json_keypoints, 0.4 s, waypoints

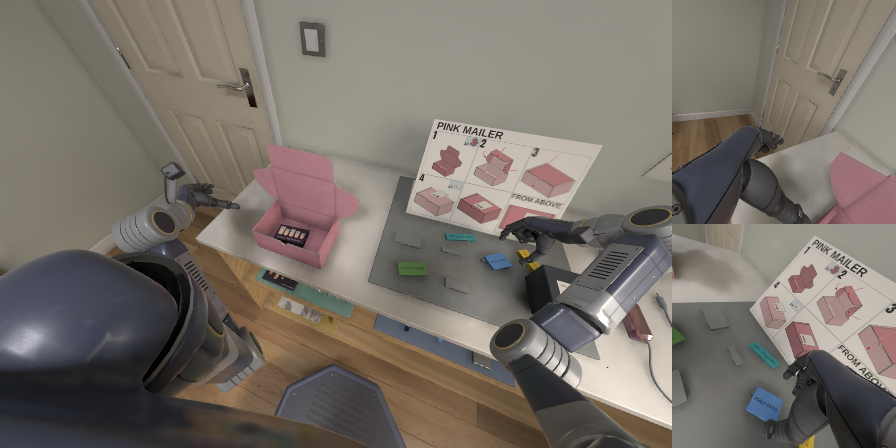R 592 -283 88, -10 15 -98, 83 55 0, 42, tips 15 8 124, 15 86 125, 6 44 75, -10 40 66, -21 39 60. L 397 482 173, 76 -20 -62, -26 -97 0, 96, tips 15 12 123, 21 -106 124, 4 -106 125, -13 -107 122, -28 -104 102. Base. Head 22 50. Camera 105 29 588, 59 24 -77, 38 -93 0
{"right": {"points": [604.6, -300.6, 206.3, 566.6, -299.9, 88.3, 618.2, -265.8, 88.1], "thumb": [15.2, 7.7, 124.4], "index": [15.2, 85.6, 125.5], "middle": [6.3, 43.5, 74.7], "ring": [-9.8, 40.5, 65.6], "little": [-21.5, 39.1, 59.8]}, "left": {"points": [305.9, 506.2, 246.6, 382.3, 426.1, 172.4, 412.1, 538.2, 172.7], "thumb": [15.0, 12.0, 123.1], "index": [21.1, -105.7, 124.2], "middle": [4.0, -106.2, 125.3], "ring": [-12.5, -106.9, 121.5], "little": [-28.1, -104.4, 102.2]}, "base": [0.0, 0.0, 0.000], "head": [0.388, 0.872]}

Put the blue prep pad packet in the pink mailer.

{"right": {"points": [605.4, -305.2, 199.0, 568.5, -305.1, 80.6, 620.2, -270.5, 80.9], "thumb": [15.2, 7.3, 124.4], "index": [15.2, 86.0, 125.5], "middle": [6.0, 43.5, 74.3], "ring": [-9.9, 40.5, 65.5], "little": [-21.3, 39.1, 60.0]}, "left": {"points": [305.9, 506.4, 246.6, 382.3, 426.3, 172.4, 412.1, 538.4, 172.6]}}
